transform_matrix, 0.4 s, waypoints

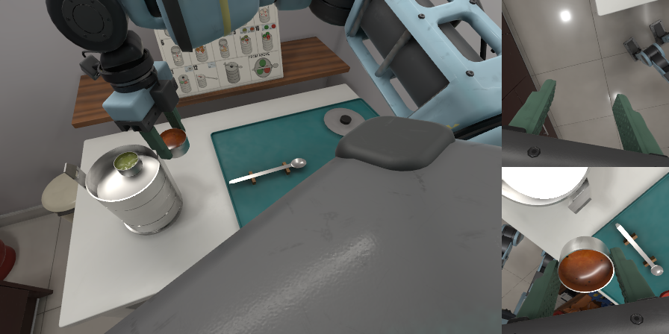R 470 -109 265, -11 -9 -99, 64 -77 0, 53. L 368 339 318, 0 0 -100, -74 -67 0, 62. Base. Head -39 54. Camera 159 -46 568, 46 -37 -81, -63 -78 0
right matrix: 0.760 0.640 -0.110 0.470 0.634 -0.768 -0.089 -0.109 -0.141 -0.003 -0.990 0.265; gripper: 0.053
left matrix: 0.674 -0.739 -0.005 0.368 -0.739 -0.674 0.002 0.339 -0.005 0.002 -1.000 0.318; gripper: 0.062
base: 0.000 0.000 0.000
head: -0.680 0.944

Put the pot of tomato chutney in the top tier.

right matrix: 0.760 0.641 -0.104 0.514 0.635 -0.767 -0.086 -0.028 -0.135 -0.001 -0.991 0.267; gripper: 0.050
left matrix: 0.674 -0.739 -0.005 0.368 -0.739 -0.674 0.001 0.339 -0.004 0.003 -1.000 0.318
